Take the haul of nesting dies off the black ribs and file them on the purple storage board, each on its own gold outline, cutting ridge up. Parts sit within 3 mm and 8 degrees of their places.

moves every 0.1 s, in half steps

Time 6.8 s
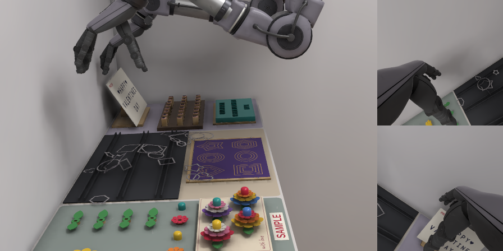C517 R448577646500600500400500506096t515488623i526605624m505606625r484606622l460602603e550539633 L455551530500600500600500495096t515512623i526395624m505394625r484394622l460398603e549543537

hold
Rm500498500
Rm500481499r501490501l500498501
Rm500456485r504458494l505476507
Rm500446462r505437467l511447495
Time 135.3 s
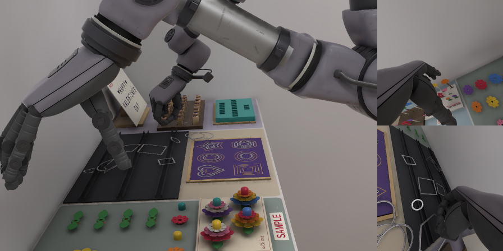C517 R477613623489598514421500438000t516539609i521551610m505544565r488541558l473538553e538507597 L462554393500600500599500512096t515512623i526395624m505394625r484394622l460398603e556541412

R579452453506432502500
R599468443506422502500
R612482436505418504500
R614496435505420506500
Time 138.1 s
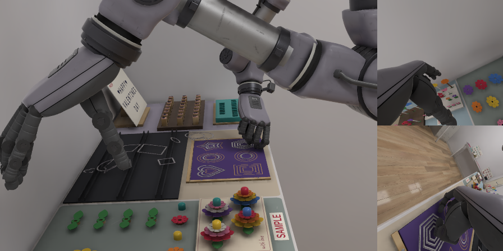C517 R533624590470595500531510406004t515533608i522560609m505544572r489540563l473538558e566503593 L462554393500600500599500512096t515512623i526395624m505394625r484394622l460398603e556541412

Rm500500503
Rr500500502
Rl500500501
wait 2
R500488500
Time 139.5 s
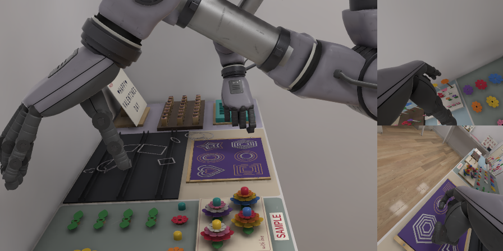C517 R529611592504598522504522402018t515524608i523569609m505544574r489540566l473537560e564490602 L462554393500600500599500512096t515512623i526395624m505394625r484394622l460398603e556541412

R471480506532552470500
R469484507536560471500
R465488510541566477500
R463488512543568482500
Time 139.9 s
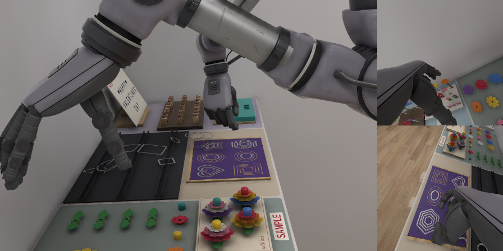C517 R523607594537585537471549417018t515523608i523570609m505544574r489540566l473537560e564495599 L462554393500600500599500512096t515512623i526395624m505394625r484394622l460398603e556541412

R462490514546570487500
R462494514545570495500
R464496516546570501500
R465496519546570508500
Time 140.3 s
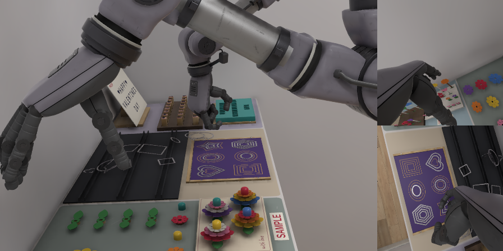C517 R516604598562570537441572463018t515523608i523570609m505544574r489540566l473537560e564505592 L462554393500600500599500512096t515512623i526395624m505394625r484394622l460398603e556541412

R466498517545568516500
R465500519543568524500
R465500519541564529500
R465502519539562535500
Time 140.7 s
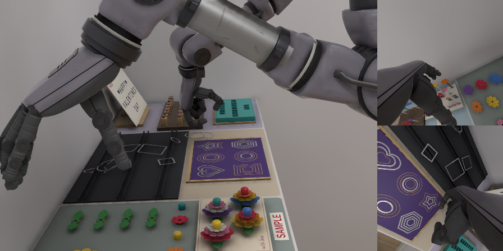C517 R508604601566570525425563521018t515523608i523570609m505544574r489540566l473537560e564513585 L462554393500600500599500512096t515512623i526395624m505394625r484394622l460398603e556541412

R466506517536560540500
R467508519531558547500
R466510521530556553500
R469516520526552558500
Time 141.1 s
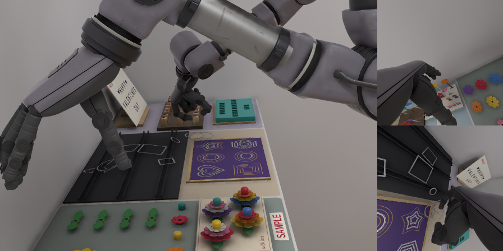C517 R499606605549585518430526566018t515523608i523570609m505544574r489540566l473537560e566519578 L462554393500600500599500512096t515512623i526395624m505394625r484394622l460398603e556541412

R465522519522550563500
R464530520517544568500
R464536520513538567500
R469540518508530557500
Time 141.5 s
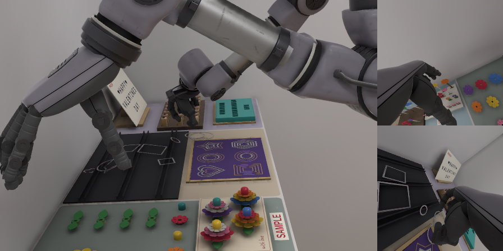C517 R489612610509598520455486588018t515523608i523570609m505544574r489540566l473537560e565525570 L462554393500600500599500512096t515512623i526395624m505394625r484394622l460398603e556541412

R475540513503520545500
R483532509501512532500
R490520505500508519500
R495510503500504508500
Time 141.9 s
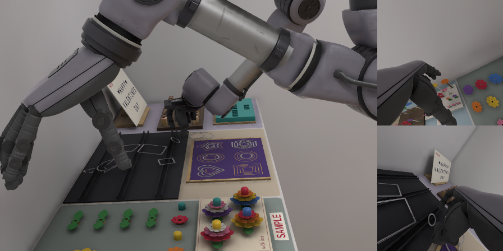C517 R484619612487597522470475592018t515523608i523570609m505544574r489540566l473537560e561529566 L462554393500600500599500512096t515512623i526395624m505394625r484394622l460398603e556541412

R499504502
hold
hold
hold
hold
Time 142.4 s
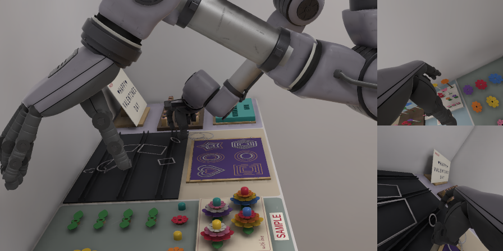C517 R484619612486597522471475592018t515523608i523570609m505544574r489540566l473537560e560529565 L462554393500600500599500512096t515512623i526395624m505394625r484394622l460398603e556541412

R500502500496506501500
R501506498493514502500
R501508498491518501500
R501510498492518500500
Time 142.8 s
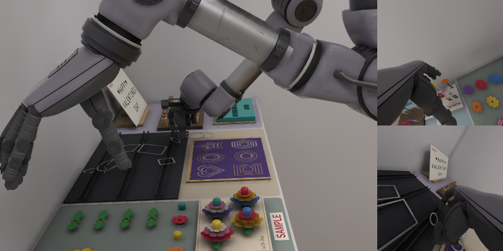C517 R484620612487597519479479595018t515523608i523570609m505544574r489540566l473537560e559530565 L462554393500600500599500512096t515512623i526395624m505394625r484394622l460398603e556541412

R496512501494512500500
R494516500498506499500
R496514501
R496510501
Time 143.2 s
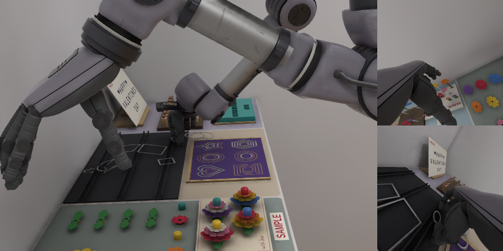C517 R483623612488598517485481597018t515523608i523570609m505544574r489540566l473537560e555531563 L462554393500600500599500512096t515512623i526395624m505394625r484394622l460398603e556541412

R498506501
hold
hold
Rt500502500i500498500
Rt500505500i499495500
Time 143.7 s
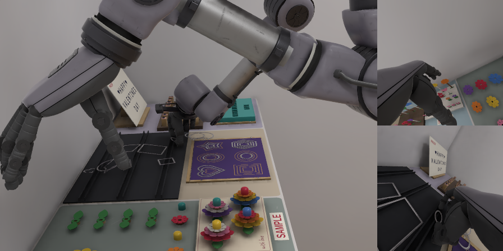C517 R483624612488598517485481597018t515524608i523569609m505544574r489540566l473537560e554532563 L462554393500600500599500512096t515512623i526395624m505394625r484394622l460398603e556541412

hold
Ri499495500
Rt500497500i500499500
Rt501500499i500497499m500500499r500500499l500500499
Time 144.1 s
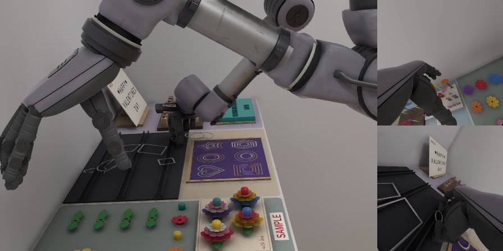C517 R483624612488598517485481597013t515526609i523565610m505544574r489540566l473537560e554532563 L462554393500600500599500512096t515512623i526395624m505394625r484394622l460398603e556541412

Rt501502499i500497498m500500497r500500497l500500497
Rt501504499i500496498
Rm500500497r500500497l500500497
Rm500500497r500500497l500500498
